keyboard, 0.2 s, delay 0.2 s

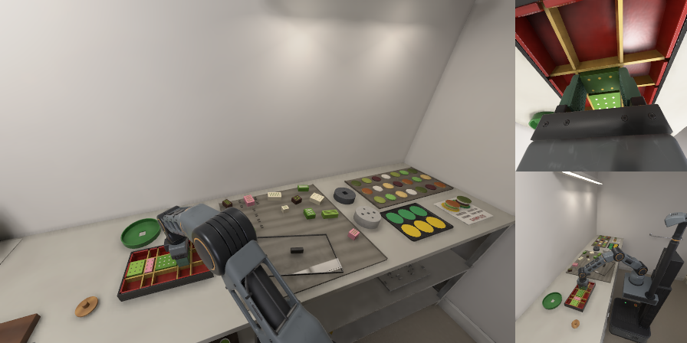R -279 649 464, 1 100 1, 27 0 -96, 54. Base. Head -18 31. Camera 691, 0 51 86, 100 0 0

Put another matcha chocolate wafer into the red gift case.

> z15
